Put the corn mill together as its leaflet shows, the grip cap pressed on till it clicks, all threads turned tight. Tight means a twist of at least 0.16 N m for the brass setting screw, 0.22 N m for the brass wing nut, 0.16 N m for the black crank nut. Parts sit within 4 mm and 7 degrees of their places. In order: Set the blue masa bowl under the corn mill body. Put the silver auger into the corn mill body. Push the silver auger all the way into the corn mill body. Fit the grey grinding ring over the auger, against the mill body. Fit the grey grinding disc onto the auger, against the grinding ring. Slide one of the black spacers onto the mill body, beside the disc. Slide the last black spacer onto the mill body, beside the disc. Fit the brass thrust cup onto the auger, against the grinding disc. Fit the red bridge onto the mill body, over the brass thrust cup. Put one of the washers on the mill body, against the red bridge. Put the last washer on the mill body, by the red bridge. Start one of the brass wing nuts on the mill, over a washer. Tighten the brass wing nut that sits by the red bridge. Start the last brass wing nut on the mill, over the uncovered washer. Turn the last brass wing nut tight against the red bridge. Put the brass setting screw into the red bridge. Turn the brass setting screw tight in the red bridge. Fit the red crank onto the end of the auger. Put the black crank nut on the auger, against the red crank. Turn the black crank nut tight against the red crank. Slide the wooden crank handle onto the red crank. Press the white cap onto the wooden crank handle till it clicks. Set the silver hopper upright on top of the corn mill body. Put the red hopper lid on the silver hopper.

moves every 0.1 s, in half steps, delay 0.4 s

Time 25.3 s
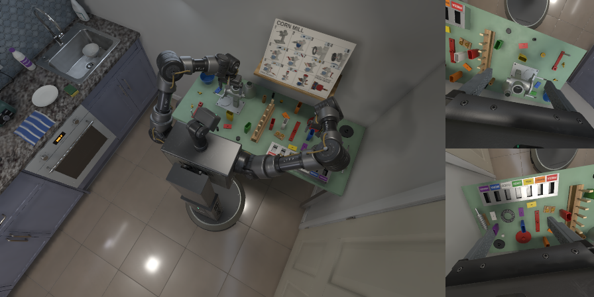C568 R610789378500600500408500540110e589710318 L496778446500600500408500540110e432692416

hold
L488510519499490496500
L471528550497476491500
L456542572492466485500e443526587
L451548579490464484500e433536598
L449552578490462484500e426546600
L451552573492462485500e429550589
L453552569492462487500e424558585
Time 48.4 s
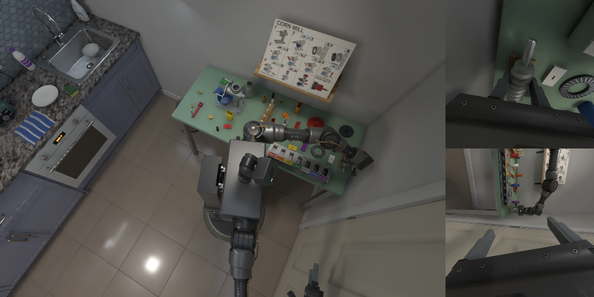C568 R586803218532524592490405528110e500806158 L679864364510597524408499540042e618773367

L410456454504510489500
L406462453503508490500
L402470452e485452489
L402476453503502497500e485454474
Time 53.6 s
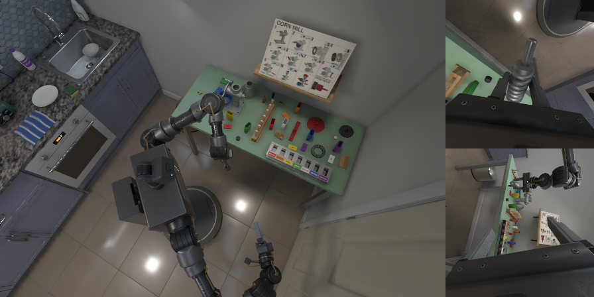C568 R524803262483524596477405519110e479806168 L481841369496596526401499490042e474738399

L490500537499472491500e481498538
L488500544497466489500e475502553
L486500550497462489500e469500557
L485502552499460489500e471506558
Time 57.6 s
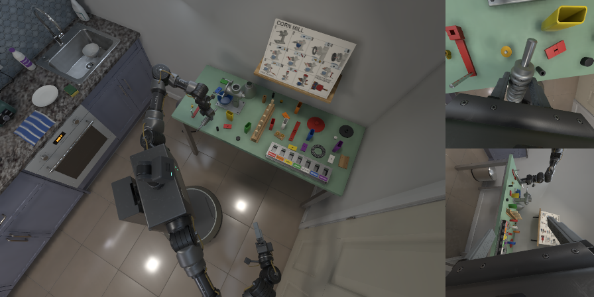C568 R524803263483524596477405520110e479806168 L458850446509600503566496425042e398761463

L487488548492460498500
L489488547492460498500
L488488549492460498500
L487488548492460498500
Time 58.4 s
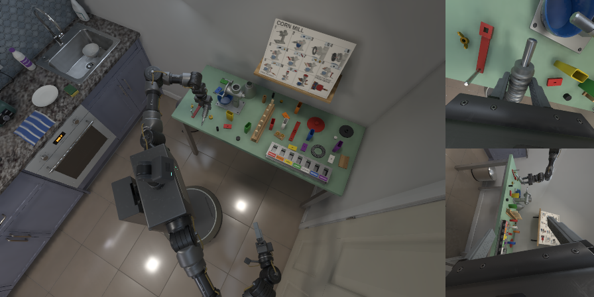C568 R524803263483524596477405519110e479806168 L453849465513599498594487470042e386765464

L490482549490460499500e498492499
L493480548490460499500e506494500
L493480548490460499500e506494500
L495480549490460499500e515494500
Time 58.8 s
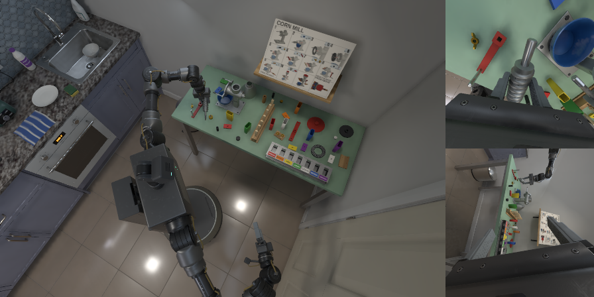C568 R524803263483524596477405520110e479806168 L451847475515599495599485499042e383766464

L497478549489460501500e521490500
L497478549489460501500e527490500
L499478548489460501500e532488500
L501476549489460501500
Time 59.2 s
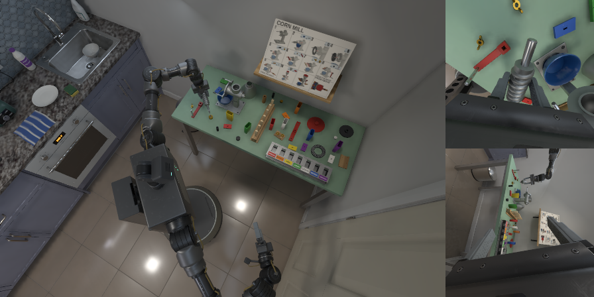C568 R524803263483524596477405520110e479806168 L450845484517598493596485524042e384765464

L504474547489460501500
L506472546489460501500
L509474543489462501500
L515476532492468499500
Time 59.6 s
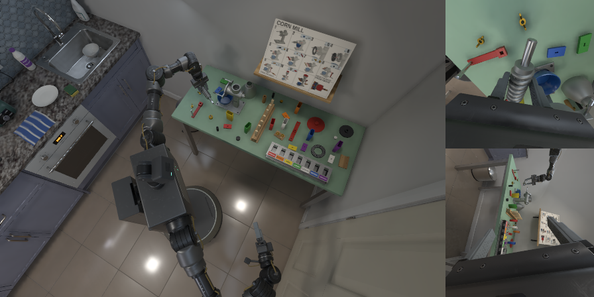C568 R524803263483524596477405520110e479806168 L449842496519598490583489554042e390764464

L517480520494476500500
L519480512494478500500e553496492
L523482507494480500500e549494491
L544486487496488501500e533494494
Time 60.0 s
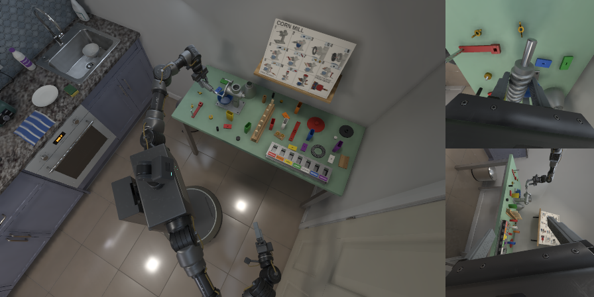C568 R524803263483524596477405520110e479806168 L451838506521597488565495576042e402762463

L568490465498496499500e523496495
L585490452e523496495
L581490452e523498495
L550490468e514496496
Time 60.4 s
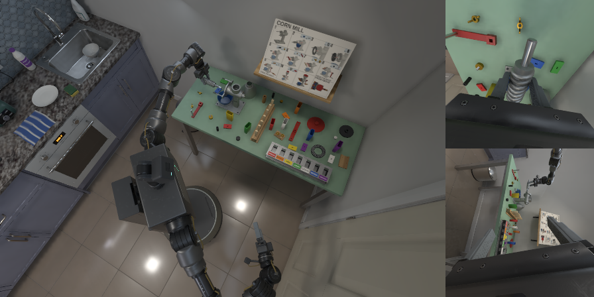C568 R524803263483524596477405520110e479806168 L455835510523597487551499586042e413761461

L519492485e504500499
Le496498501
hold
hold
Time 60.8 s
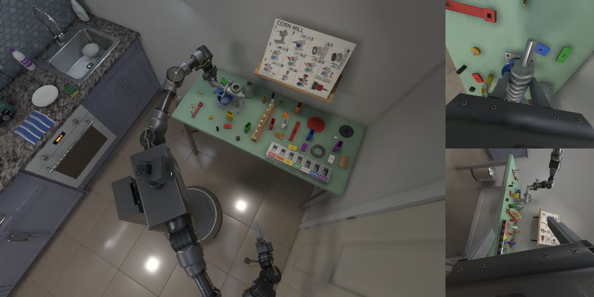C568 R524803263483524596477405520110e479806168 L470835502522597487550500587042e419761459

hold
hold
L499488496499500497500
L499488496
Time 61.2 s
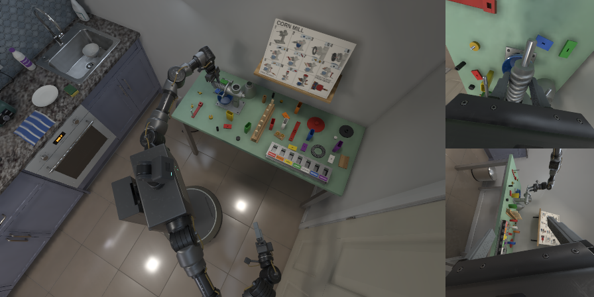C568 R524803263483524596477405520110e479806168 L472835500523597487550500587042e420761459

hold
hold
hold
L506494496501498498500
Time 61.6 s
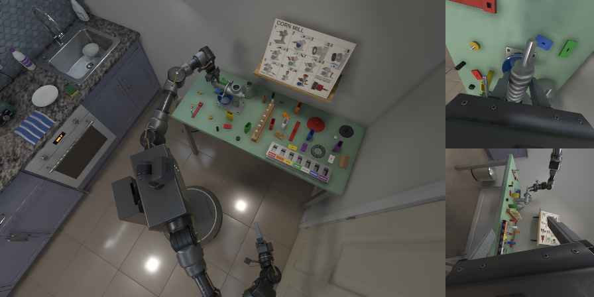C568 R524803263483524596477405520110e479806168 L473835500523597487550500587042e420761459

L511496493
L514496490498498499500
L511494491
L506492494
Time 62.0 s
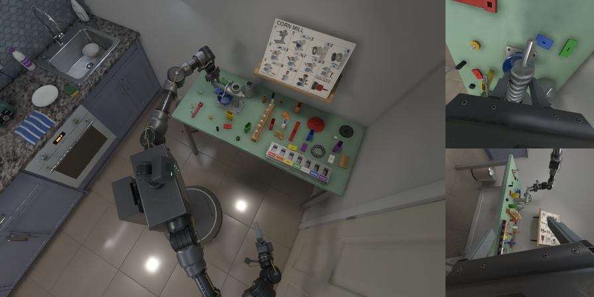C568 R524803263483524596477405520110e479806168 L473834500523596487549500587042e420761459

L499492496501500498500
hold
hold
hold
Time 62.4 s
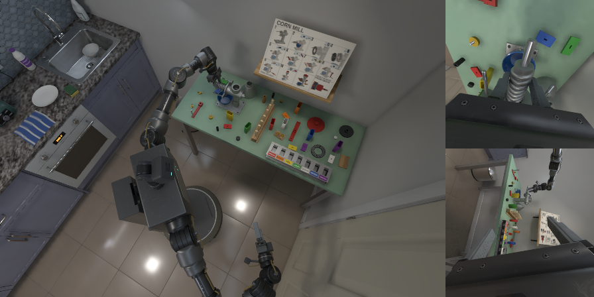C568 R524803263483524596477405520110e479806168 L476835499523596487548500587042e422761458

hold
L521492486
L542492476
L550492470
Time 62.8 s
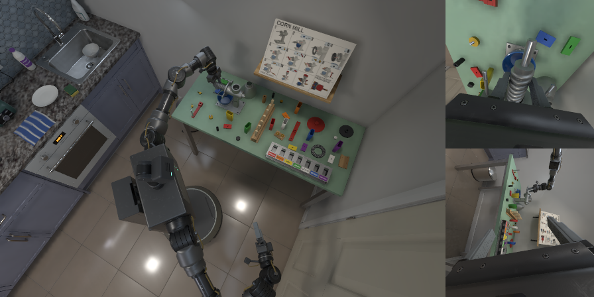C568 R524803263483524596477405520110e479806168 L475835499523596487548500588042e420761459

L540492475
L524492485
L506492494
hold
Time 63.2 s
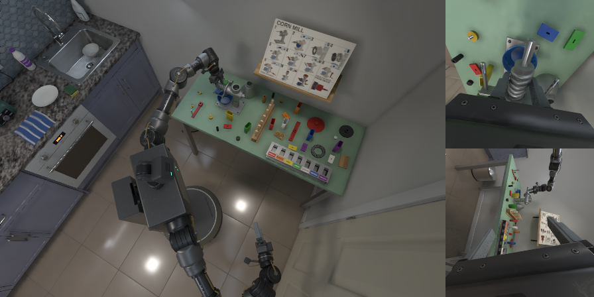C568 R524803263483524596477405520110e479806168 L480835496523596487548500588042e423761458

hold
hold
hold
L501496498500500500512
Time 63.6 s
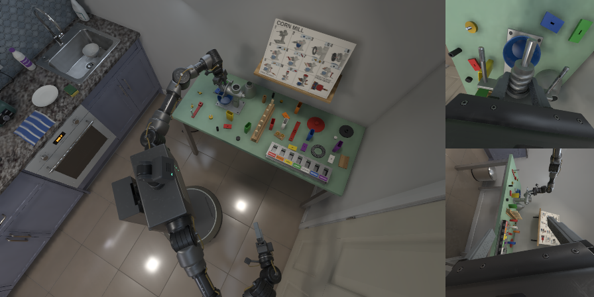C568 R524803263483524596477405520110e479806168 L485835493523596487548500587042e427762457

hold
L499496497
hold
L493502502
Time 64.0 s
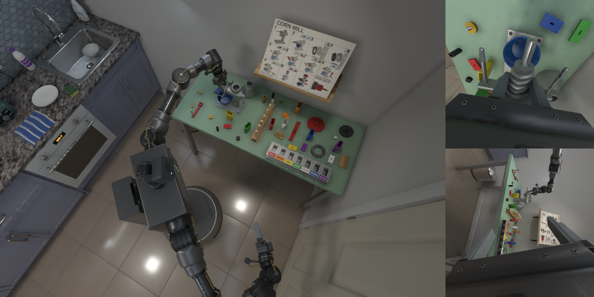C568 R524803263483524596477405520110e479806168 L485835494523596487548500587042e426762457

L477502513
L454500525
L441500532e465496512
L442498530500500500486e467496510
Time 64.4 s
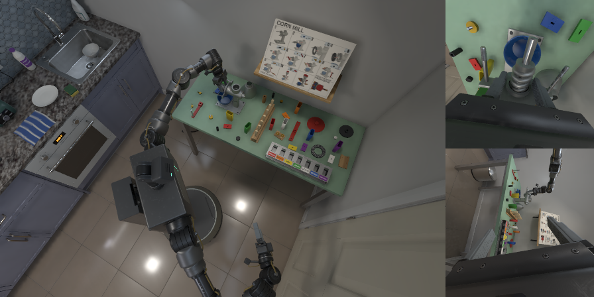C568 R524803262483524596477405519110e479806168 L485834493523596487548500587054e427761456

L455500523e477498507
L472500516e484498505
L487500508
hold
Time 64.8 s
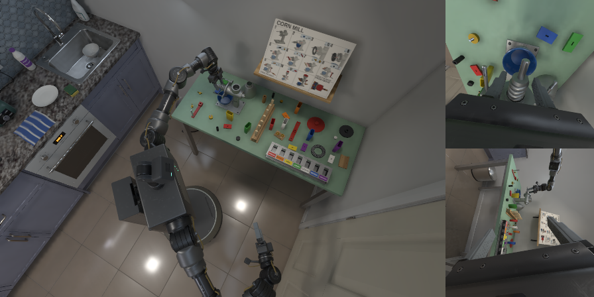C568 R524803262483524596477405519110e479806168 L476834498523596487548500587054e422761458

hold
L501498498500500500460
L500500500
L500500500
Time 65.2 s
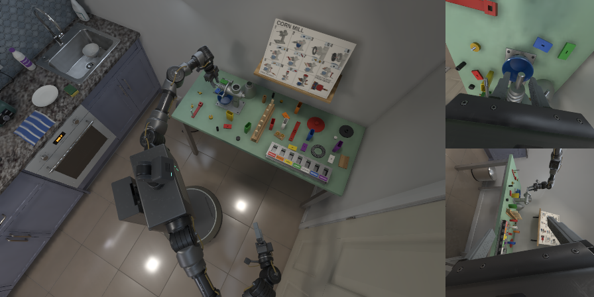C568 R524803262483524596477405519110e479806168 L471835501523596487548500587040e418761459

hold
L503500497
L516498488
L534498479
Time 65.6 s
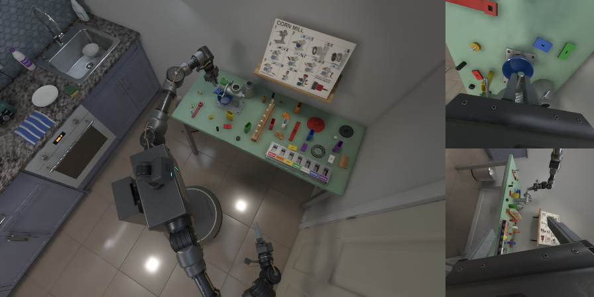C568 R524803262483524596477405519110e479806168 L471834501523596487548500587014e418761459

L547498473
L551498472
L549500472
L544502474
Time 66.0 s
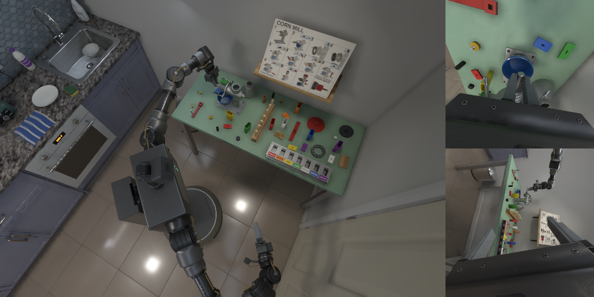C568 R523803263483524596477405519110e479806168 L472834500523596488548500588014e419761459

L536502480
L526500483
L516500488
hold
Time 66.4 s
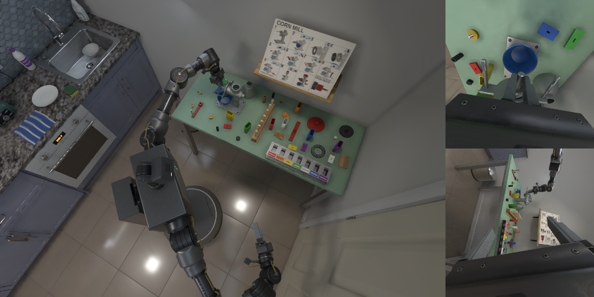C568 R524803262483524596477405519110e479806168 L481834496523597488548500588014e424761457

hold
L503500497
hold
hold
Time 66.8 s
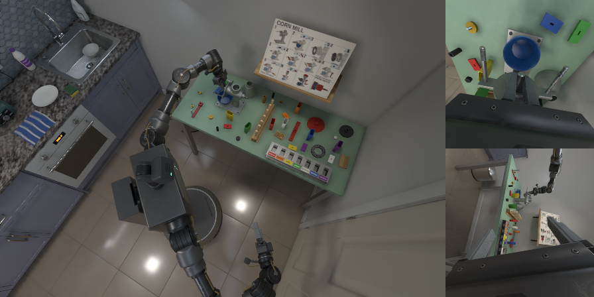C568 R524803262483524596477405519110e479806168 L485834493523597488548500588014e427761456

L504500495498502499511
hold
hold
hold
L497484503
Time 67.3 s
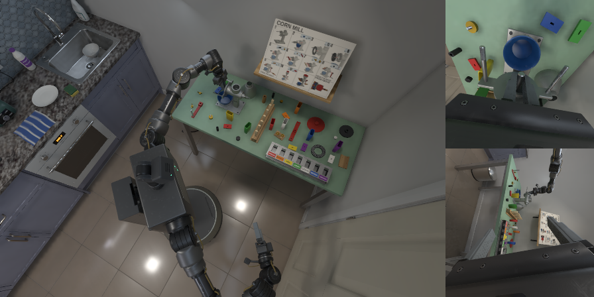C568 R523803262483524596477405519110e479806168 L485834493523597488548500588014e427761456

L490456505
L478436491e463452505
L463432459496504501500e422444515
L450442427491506501500e402450519
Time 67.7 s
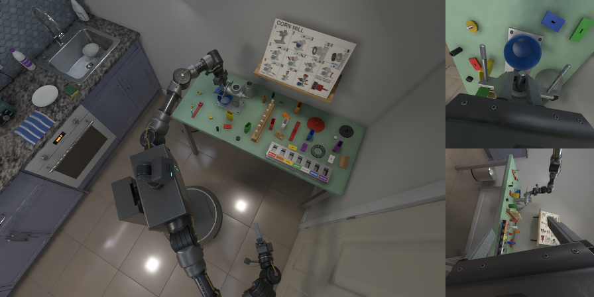C568 R524803262483524596477405519110e479806168 L486834493523596487549500587025e428761456

L448456408489508503500e398466515
L450472395485506501500e405488515
L455478391481506500500e415496510
L458478390479506500500e424502507
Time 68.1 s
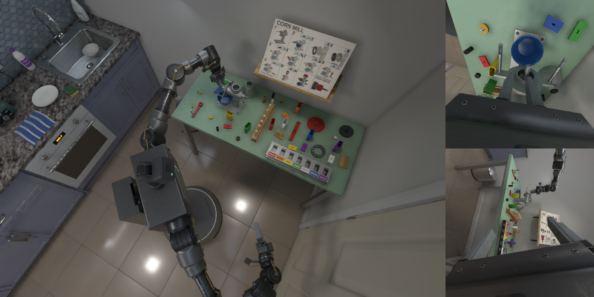C568 R524803262483524596477405519110e479806168 L481822488523596485550502587025e421753457

L459478386477506499500e435510506
L462476385473506498500e439522508
L466476384470504496500e443530507
L472476384468504494500e448532504
